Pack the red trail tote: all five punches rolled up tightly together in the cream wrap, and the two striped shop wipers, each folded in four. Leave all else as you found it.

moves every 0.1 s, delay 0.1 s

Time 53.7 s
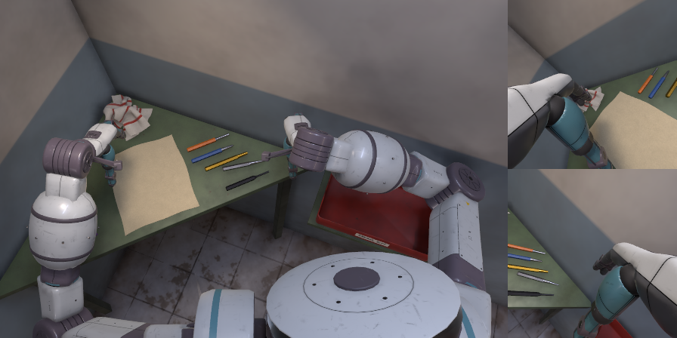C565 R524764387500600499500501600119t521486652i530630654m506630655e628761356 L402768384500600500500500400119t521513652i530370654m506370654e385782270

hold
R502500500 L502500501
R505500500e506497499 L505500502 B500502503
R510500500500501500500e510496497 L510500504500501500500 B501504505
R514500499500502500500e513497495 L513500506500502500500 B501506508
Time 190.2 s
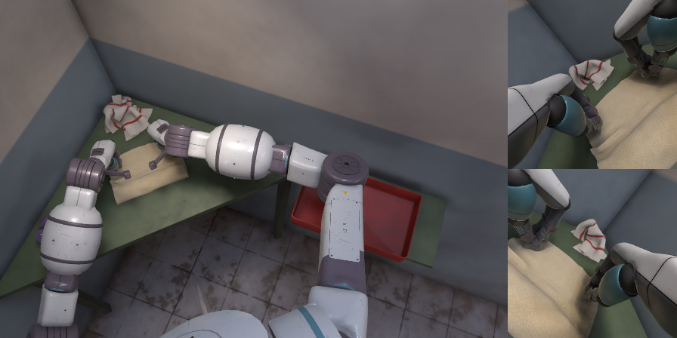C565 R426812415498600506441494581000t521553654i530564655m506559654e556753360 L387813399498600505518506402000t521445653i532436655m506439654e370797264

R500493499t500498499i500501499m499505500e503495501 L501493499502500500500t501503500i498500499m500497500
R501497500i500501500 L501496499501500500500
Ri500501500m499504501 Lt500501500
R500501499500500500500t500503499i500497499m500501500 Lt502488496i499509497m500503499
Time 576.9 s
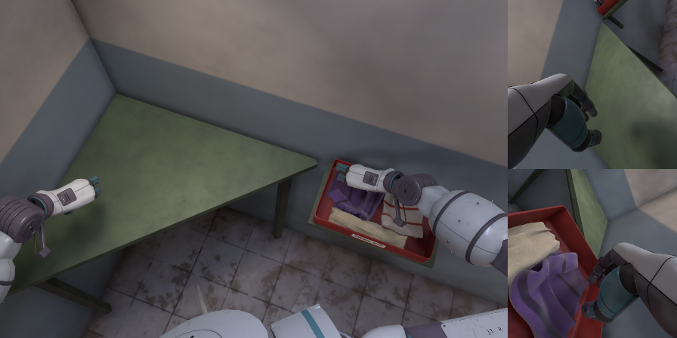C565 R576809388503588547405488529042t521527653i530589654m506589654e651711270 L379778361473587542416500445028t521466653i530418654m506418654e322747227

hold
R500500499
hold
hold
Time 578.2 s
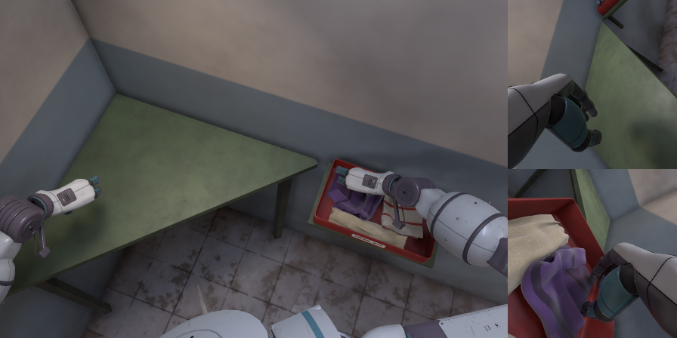C565 R577814388503588547405488528040t521528653i530588654m506588654e651713272 L379778361473587542416500445028t521466653i530418654m506418654e322747227

hold
Rt502499500
R500502501
Rt502501500i500499500m500499500
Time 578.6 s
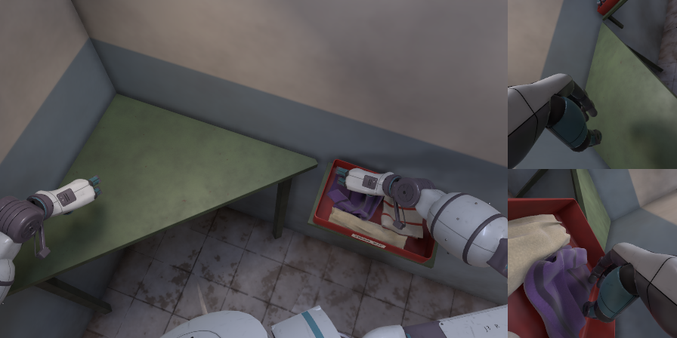C565 R577814387503588547405489528039t520529653i530588654m506588654e651713271 L379778361473587542416500445028t521466653i530418654m506418654e322747227

R499502501t502503500
R498502501t502510498i500495499m500497499
R497503502500499501500t503519496i500489498m500494499
R496502502t504525493i500484496m500492498
R496501502500499502500t503519494i500487496m500493498
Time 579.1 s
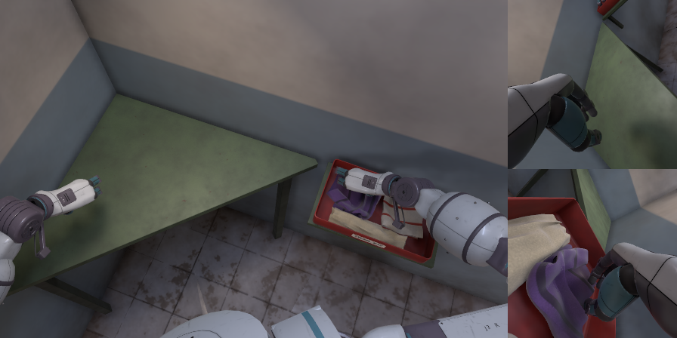C565 R577815388503588547404488527025t521538651i530582653m506585653e651713272 L379778361473587542416500445028t521466653i530418654m506418654e322747227

R497501501t501512497i500490498m500494499
R498500501501499502500t500502500i500496500
R498501500t500501501
R498501501t500503500i500495499m500497500
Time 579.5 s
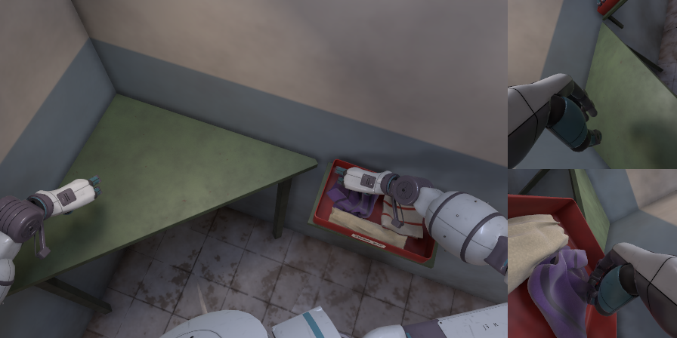C565 R575815389500588548404486526002t523553648i530573652m506577652e651715272 L379778361473587542416500445028t521466653i530418654m506418654e322747227

R497502501500499501500
R497502501500499502500t500502500
R497502501501499502500t500503500m500499500
R498502501501499502500
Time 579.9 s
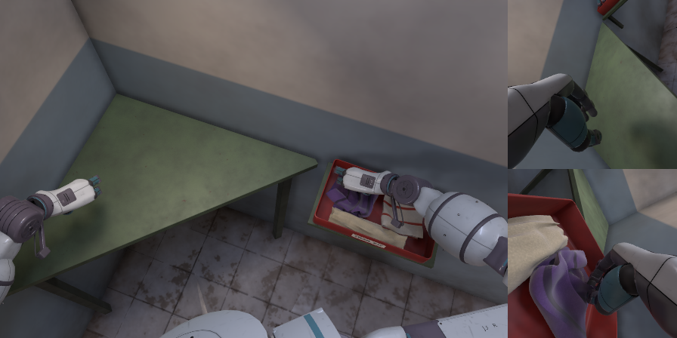C565 R574815389498588548404484525000t522552649i530572652m506574652e651717272 L379778361473587542416500445028t521466653i530418654m506418654e322747227

R498502501501498503500t501506498i499493498m500498500
R498502501501498503500t502511496i499490497m500496499
R498502501501498503500t502510496
R498502501t502509497i500491498m500498500
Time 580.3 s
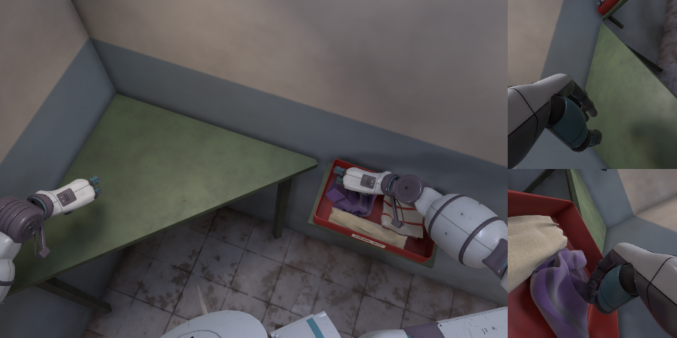C565 R573815389494587549405480522000t521553649i529572652m506571652e651720271 L379778361473587542416500445028t521466653i530418654m506418654e322747227

Rt502508498i500492498
Rt502507498
Rt501505499i500494499m500500501
Rt501503499m500501501
R501501500t501499500i500497499m500502501
R501500500t501494502i500501500m500503501
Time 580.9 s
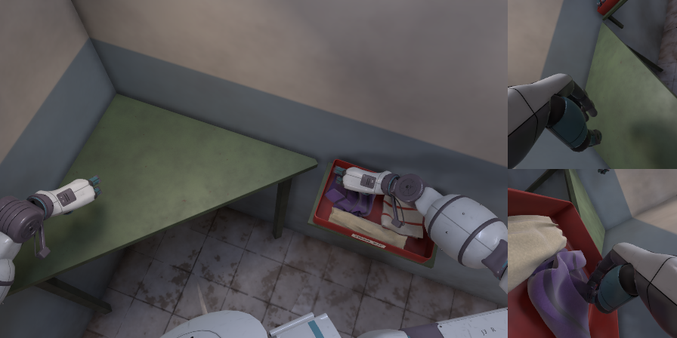C565 R572814389492586550405479521000t521552650i530571654m506570652e651722270 L379778361473587542416500445028t521466653i530418654m506418654e322747227

R501498500t500487503i500507501m500508502
R500497500t500490502i500505501m500504501
R501495499t500488502i500506501m500505501
R501493499t501487501i500506500m500506500
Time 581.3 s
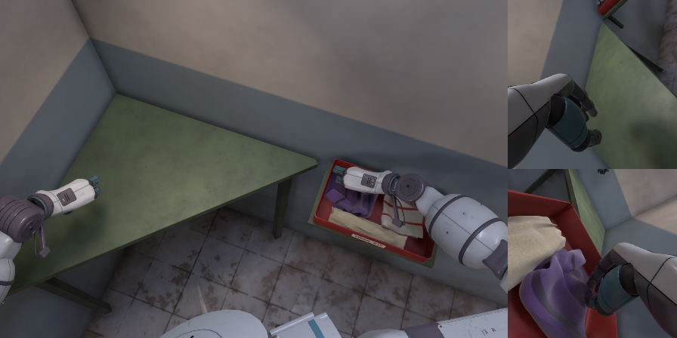C565 R573814389492586550405479521014t521542653i530576654m506576654e651722270 L379778361473587542416500445028t521466653i530418654m506418654e322747227

R501490500t501492500
R501489500t500498500
R503488498t500502500
R504486495
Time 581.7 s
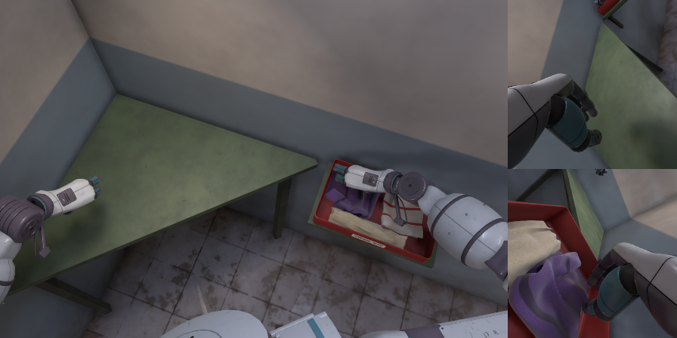C565 R573810389492586550405479521030t522532653i530582654m506582654e651720268 L379778361473587542416500445028t521466653i530418654m506418654e322747227

R507482491499501500500
R511479488498502500500
R515480485496503501500
R518483484495504501500
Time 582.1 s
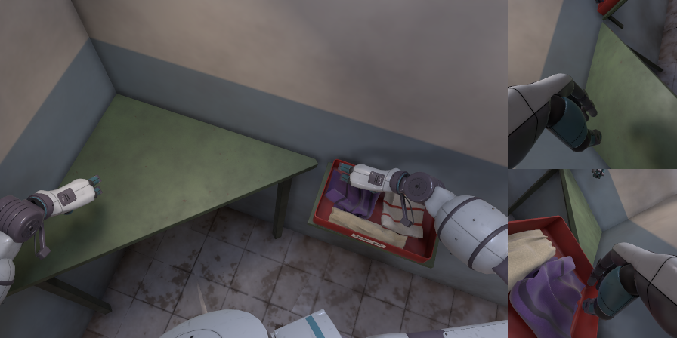C565 R576803386493587549405479523028t522533654i530582654m506582654e652718262 L379778361473587542416500445028t521466653i530418654m506418654e322747227

R520486483494505501500
R521486484493505501500
R521486483493505501500e500493478
R520487484493505501500
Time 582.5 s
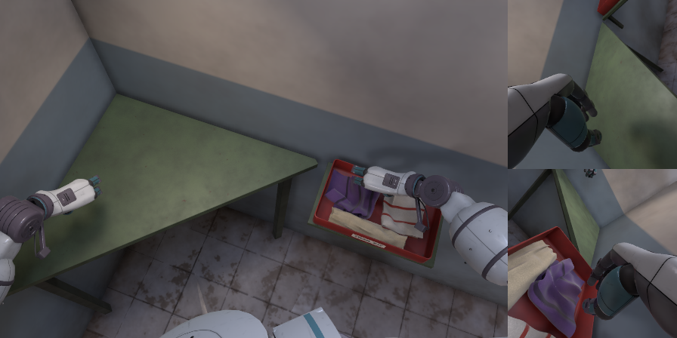C565 R584797378494591542407480531028t522533654i530582654m506582654e653714252 L379778361473587542416500445028t521466653i530418654m506418654e322747227

R517489487495504501500
R512492490496503501500
R506496495
hold
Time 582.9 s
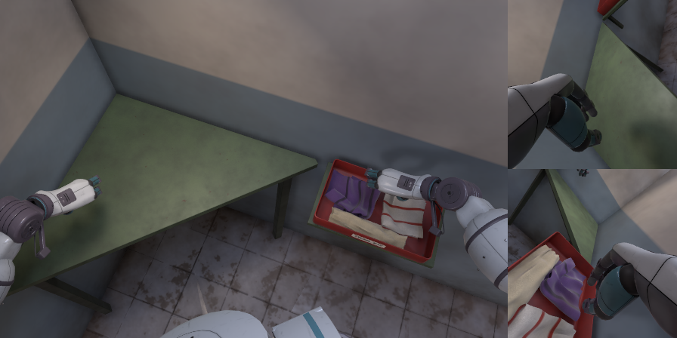C565 R591792372495593535409481537028t522533654i530582654m506582654e653711244 L379778361473587542416500445028t521466653i530418654m506418654e322747227

hold
R496502502499500499500
R492504504498500498500
R487507507497500498500
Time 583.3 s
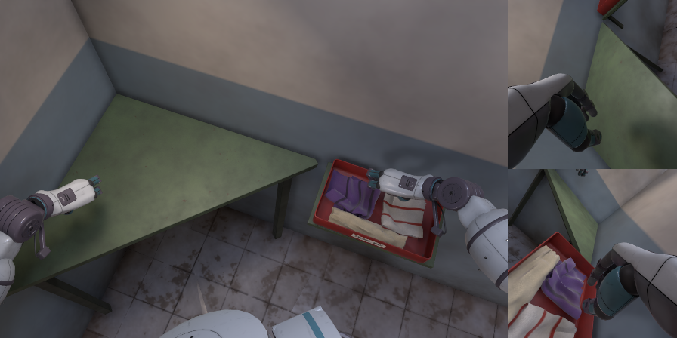C565 R591792372495594534409482538028t522533654i530582654m506582654e653711245 L379778361473587542416500445028t521466653i530418654m506418654e322747227

R483510509496500498500
R482511510496501497500
R481510510496501497500
R481509510496500497500
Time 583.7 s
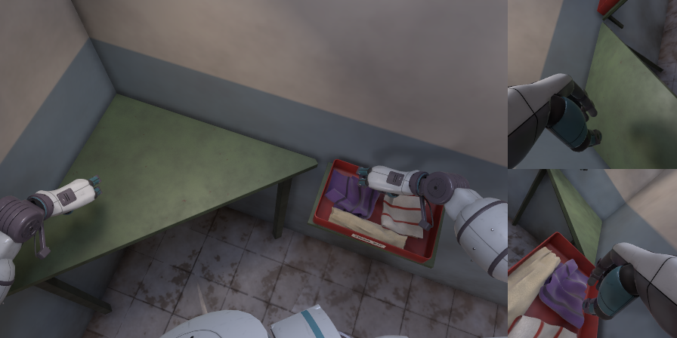C565 R585796375499596529409487539028t522533654i530582654m506582654e653707255 L379778361473587542416500445028t521466653i530418654m506418654e322747227

R482509510496500497500
R483510510496500497500
R483511509497500497500
R484514508498500498500
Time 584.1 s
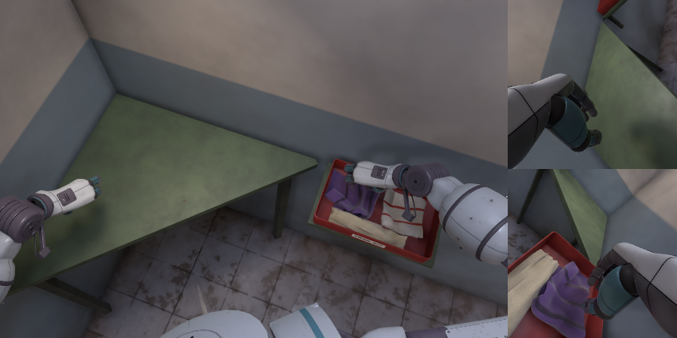C565 R578800379503597523409493540028t522533654i530582654m506582654e651705267 L379778361473587542416500445028t521466653i530418654m506418654e322747227

R487517505
R491518504499500500500
R493519502
R496517502
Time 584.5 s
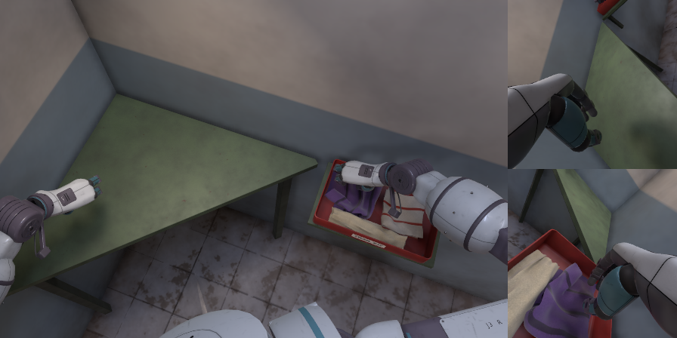C565 R572808382505598520409496540028t522533654i530582654m506582654e650707277 L379778361473587542416500445028t521466653i530418654m506418654e322747227

R499513501
R502506499
R504502498
R506500497
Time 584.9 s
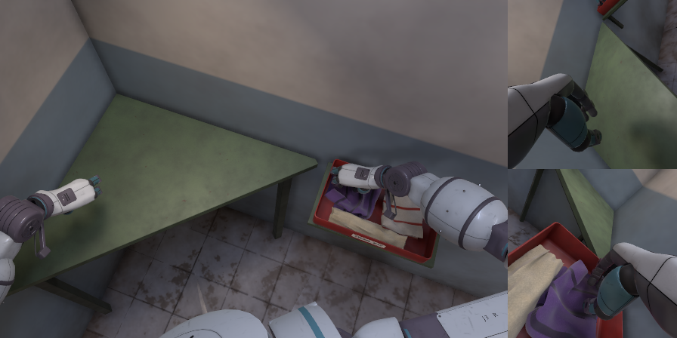C565 R572812382505598520409496540028t522533654i530582654m506582654e649707279 L379778361473587542416500445028t521466653i530418654m506418654e322747227

R507500497
R508500497
R508500497
R508500497
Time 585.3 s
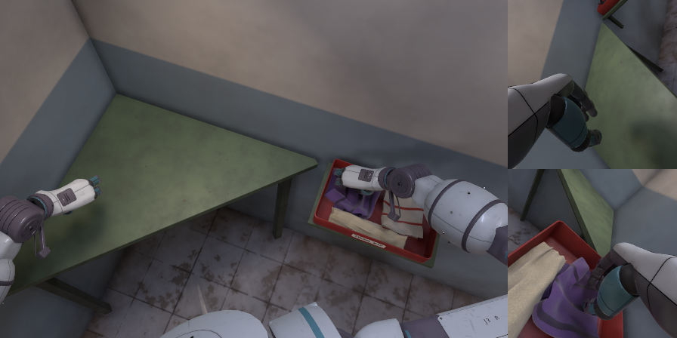C565 R574812381505598521409496540028t522533654i530582654m506582654e650707276 L379778361473587542416500445028t521466653i530418654m506418654e322747227

R508500497e502502492
R508500497
R508500497
R508501496
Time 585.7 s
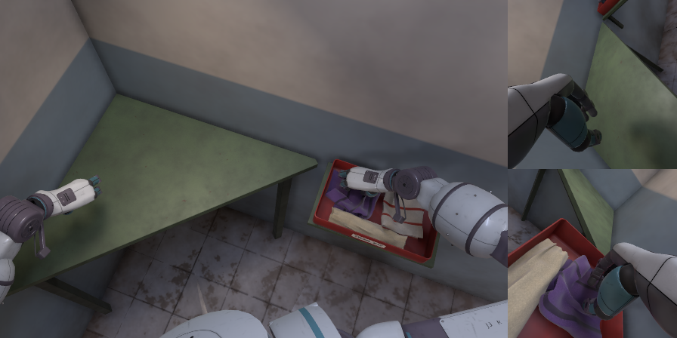C565 R578812380505598521409496540028t522533654i530582654m506582654e650707274 L379778361473587542416500445028t521466653i530418654m506418654e322747227

R508500496
R508500496
R508500497
R506500498
